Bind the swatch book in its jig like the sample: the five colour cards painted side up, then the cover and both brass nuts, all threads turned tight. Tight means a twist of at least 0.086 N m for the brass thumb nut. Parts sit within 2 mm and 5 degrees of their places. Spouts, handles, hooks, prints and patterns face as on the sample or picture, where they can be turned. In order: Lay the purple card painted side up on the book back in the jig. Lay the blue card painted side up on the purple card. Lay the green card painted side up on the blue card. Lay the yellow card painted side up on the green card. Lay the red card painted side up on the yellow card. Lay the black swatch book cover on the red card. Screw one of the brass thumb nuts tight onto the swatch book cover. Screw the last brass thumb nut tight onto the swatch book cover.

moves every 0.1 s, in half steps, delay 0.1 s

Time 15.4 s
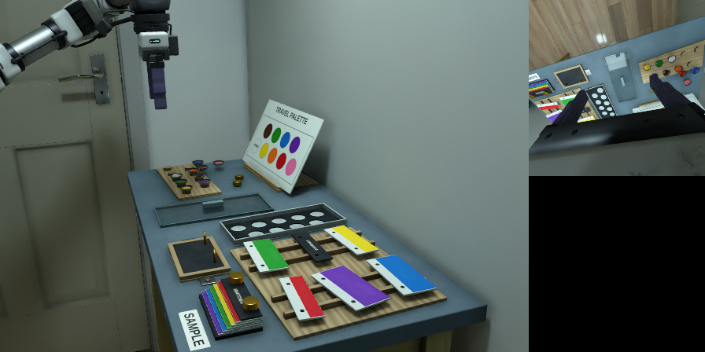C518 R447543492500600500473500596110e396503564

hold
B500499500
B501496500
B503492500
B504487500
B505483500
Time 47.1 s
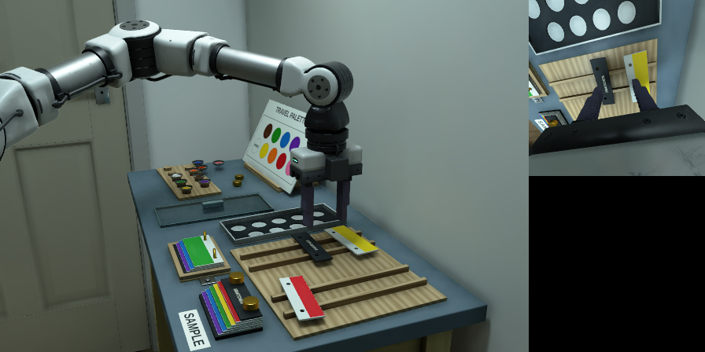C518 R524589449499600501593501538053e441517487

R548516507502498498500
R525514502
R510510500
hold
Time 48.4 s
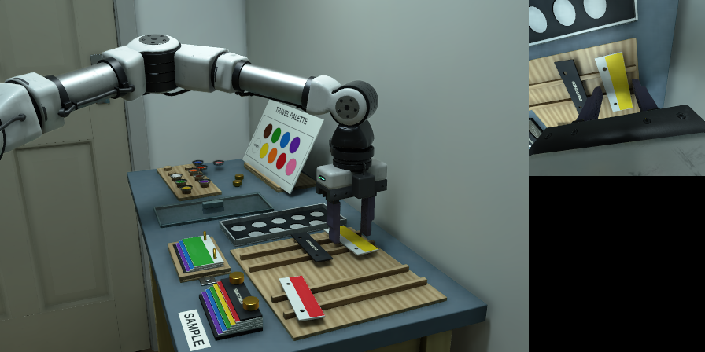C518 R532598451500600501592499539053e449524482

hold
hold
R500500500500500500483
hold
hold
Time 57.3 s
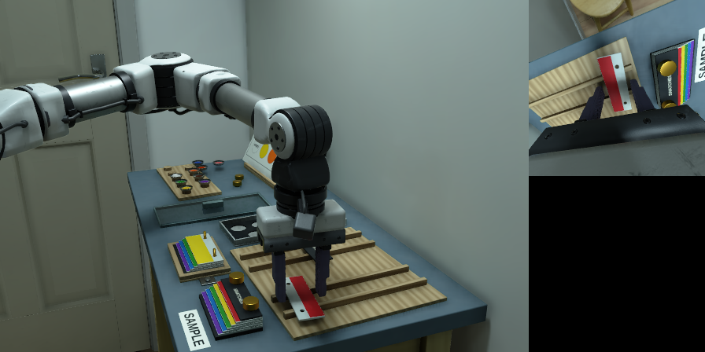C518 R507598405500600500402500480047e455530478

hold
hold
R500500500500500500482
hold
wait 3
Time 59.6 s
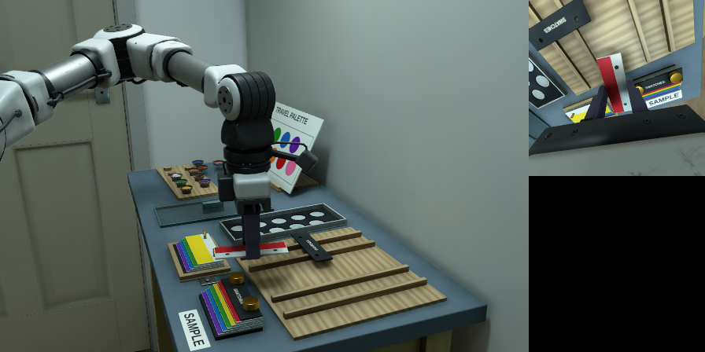C518 R488588426499600500531500405035e428516494

R462500540500400500500
R460500541500400500500
R460500543502400502500
R462502542502400502500
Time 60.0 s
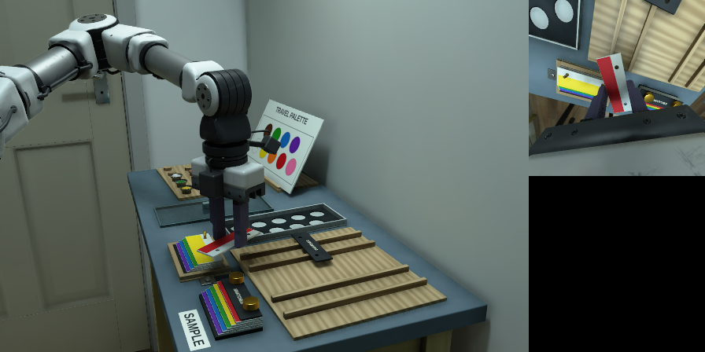C518 R479588434499600500587501451035e415512497

R464504540502404500500
R467506534500416500500e448486504
R474508526500432500500e458494505
R483510519500454502500
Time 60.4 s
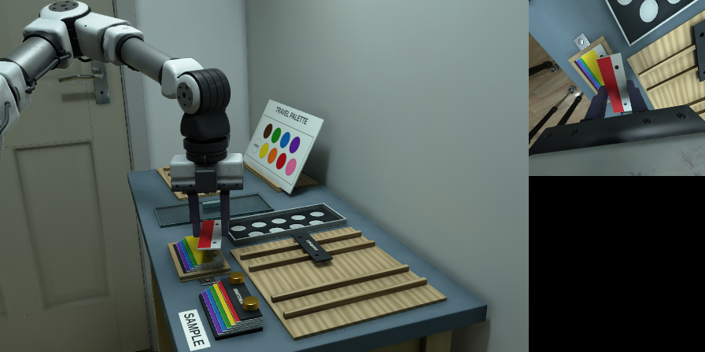C518 R472589442499600500599501515035e404508498

R491508509500478502500
R498506502502492500500
R500502500
hold
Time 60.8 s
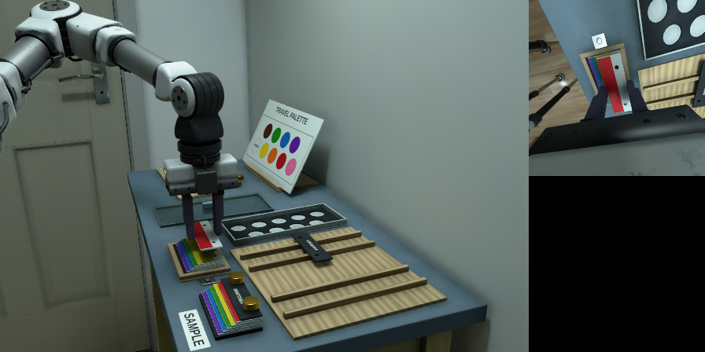C518 R470591444499600500595501531035e403507498

hold
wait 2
R500504502
R500506502500500498500
R500508502
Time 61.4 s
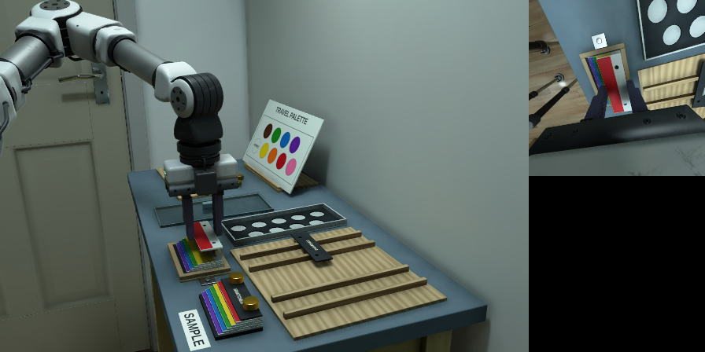C518 R470591444499600501595501531035e403507498

R500510500
R500510500
R500510500
R500510500
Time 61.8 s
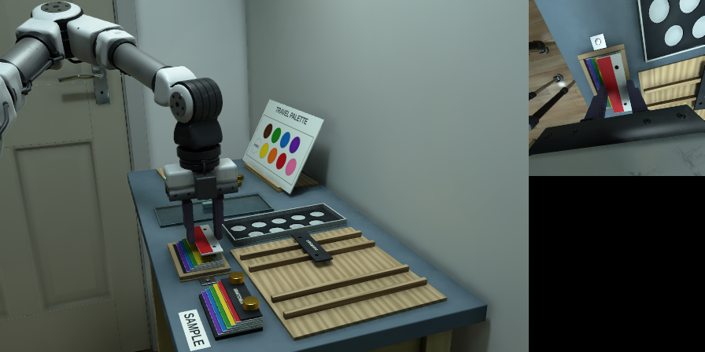C518 R470593444500600500595500531035e403508498

R500510500
R500512500
R500510500
R500508500
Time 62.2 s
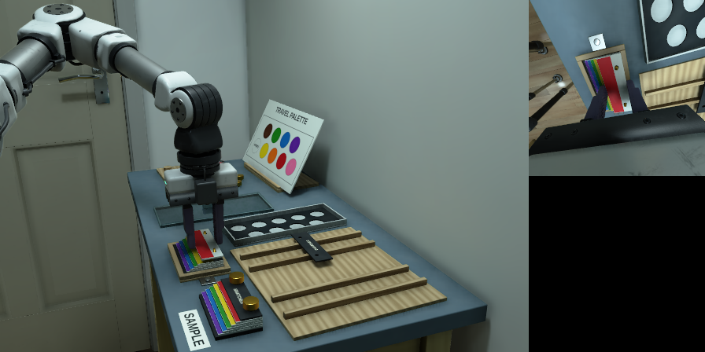C518 R470595444500600501595500531035e404509499

hold
hold
R500502500496500501500
R500498500492500499500
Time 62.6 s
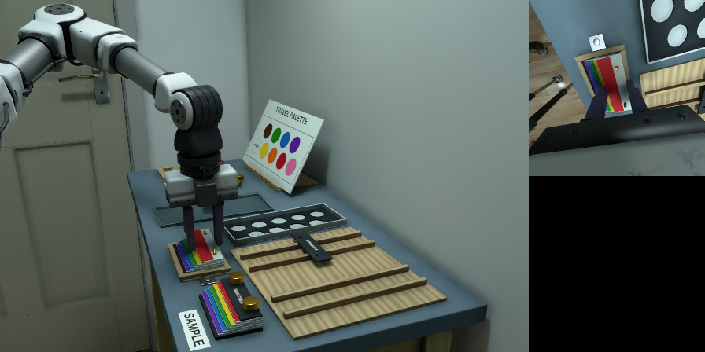C518 R470596444500600501595500531035e404509499

R500498500492500499500
R500504500
R500508498
hold
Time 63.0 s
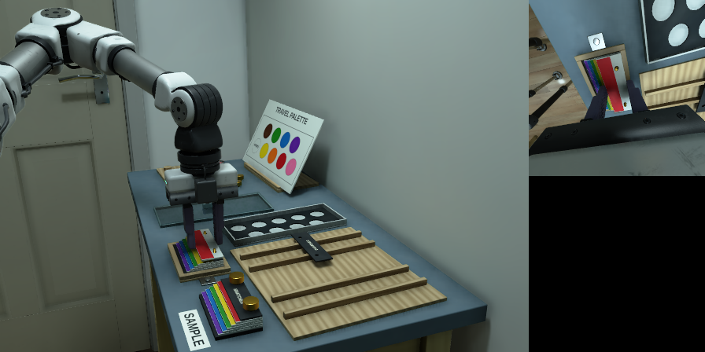C518 R470595444500600497595501531035e402511499

hold
hold
R500500500500500500500
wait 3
R500500500500500500510
R500500500500500500506
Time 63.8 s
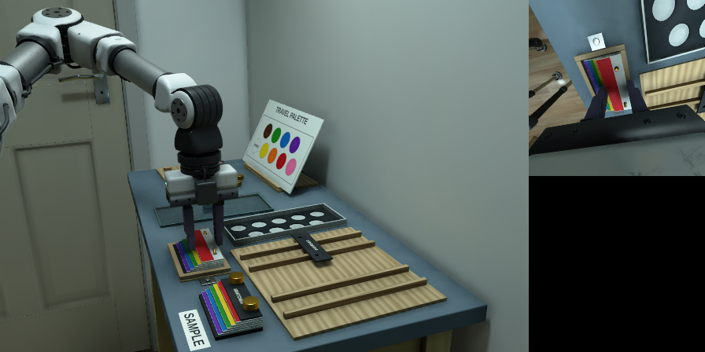C518 R470596444500600497595501531035e402511499

hold
hold
hold
hold
R500498500
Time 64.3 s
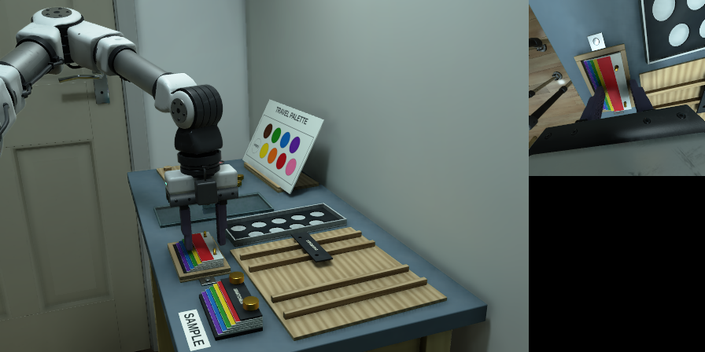C518 R470596444500600497595501531045e402511499

R500492500
R502484500498500500500
R510474500
R526468500500500500500
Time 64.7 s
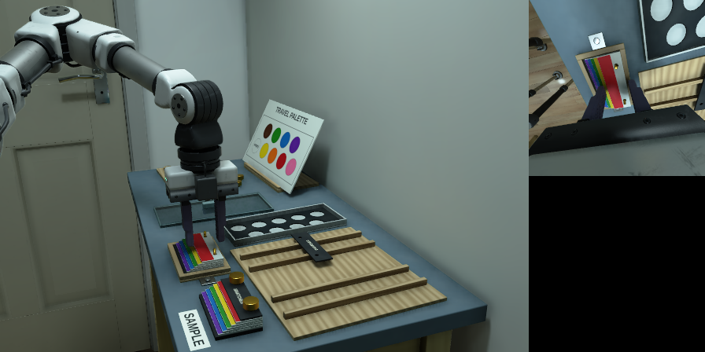C518 R471592444500600497595501531041e402509499

R549474500502500500500
R569482501
R583492501502500500500
R589498500502500500500
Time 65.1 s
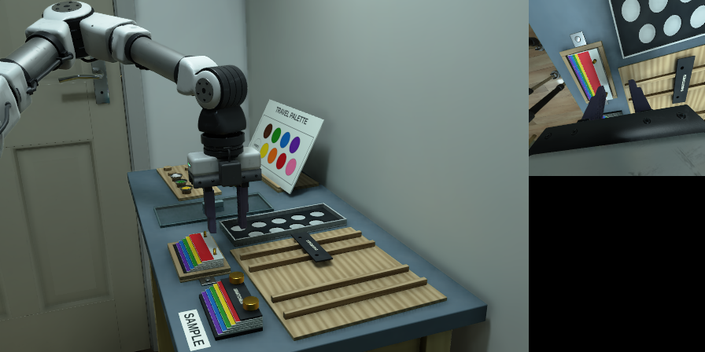C518 R485588445500600498595501531041e413508497

R593500500
R591502502502500500500
R589506502504500499500
R581512501e563524478
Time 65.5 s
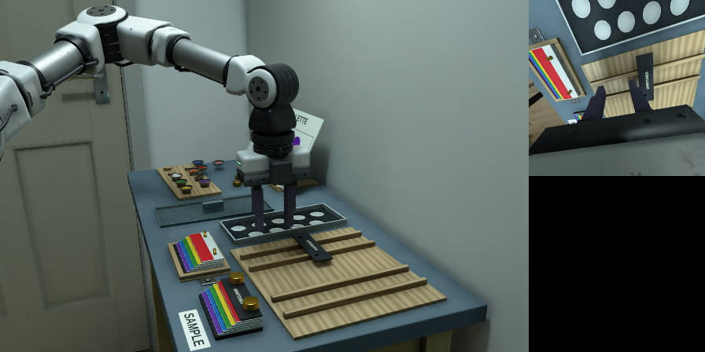C518 R502589445499600499595501531041e425510493

R565516500502502498500
R545520501
R525516502502500498500
R510512500
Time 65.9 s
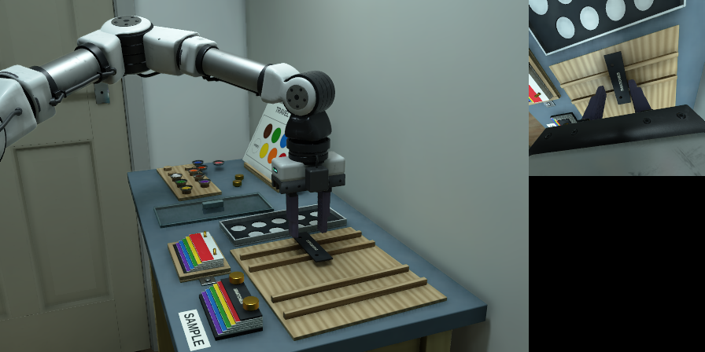C518 R514592445500600500595500530041e437515489

hold
hold
hold
R500512500
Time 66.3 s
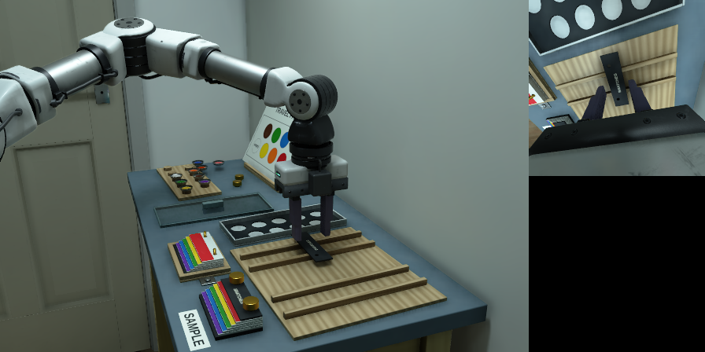C518 R515593445500600501595500530041e438516489

R500522500
R500524500
R500518500
hold
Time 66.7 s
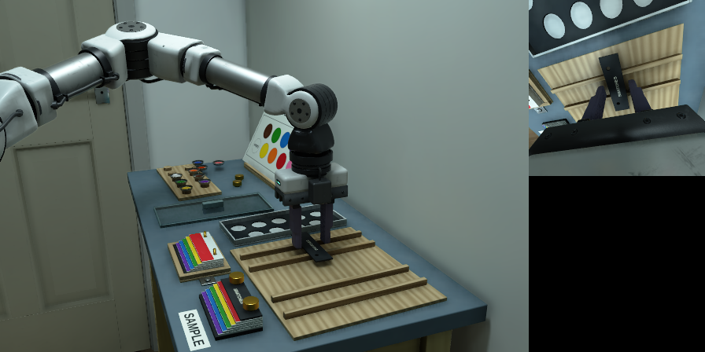C518 R515597445500600501595500530041e438517489

hold
hold
R500500500500500500483
hold
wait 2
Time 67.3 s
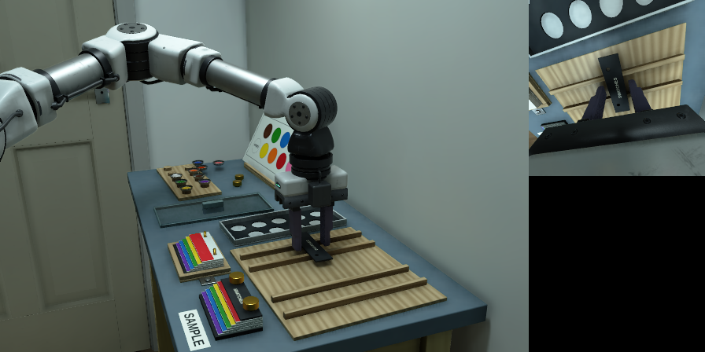C518 R515598445500600501595500530039e438518489

hold
hold
R498496500500500500492
R498486500
R496474501500508500500
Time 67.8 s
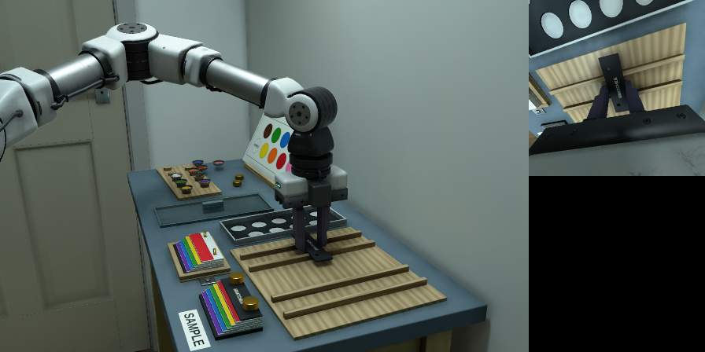C518 R515598445500600501595500530029e438518489

R490464500500524500500
R480462499500544500500
R468470501500564500500
R460482500500580500500
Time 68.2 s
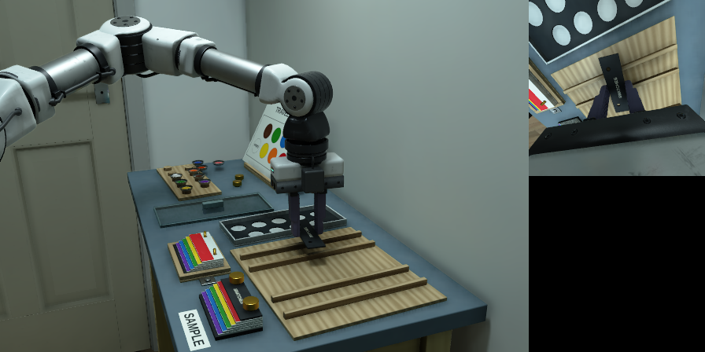C518 R512591445501600501599499513029e435515490

R455492499500590500500
R453498499500596500500
R453502499500596502500
R453500499500596502500
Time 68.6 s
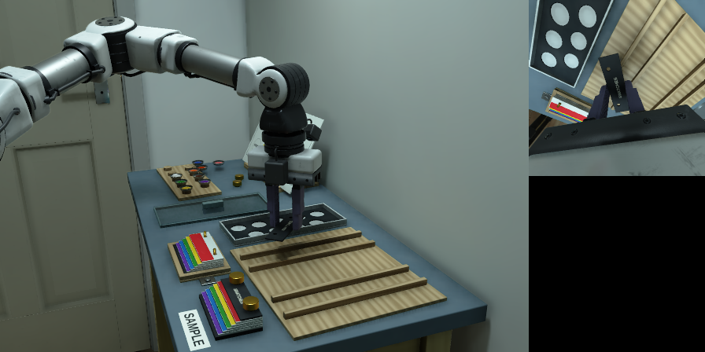C518 R502588445501600500582499443029e426516495

R453500499500596500500
R453500499500596500500
R453502499500596500500
R453502499500596500500
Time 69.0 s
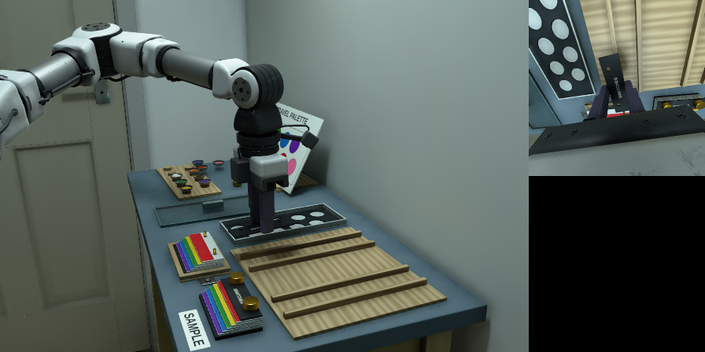C518 R492588445501600500525500403029e418519498

R453500499500596500500
R453500499500596500500e464522514
R453500499500598500500
R455502499500596500500
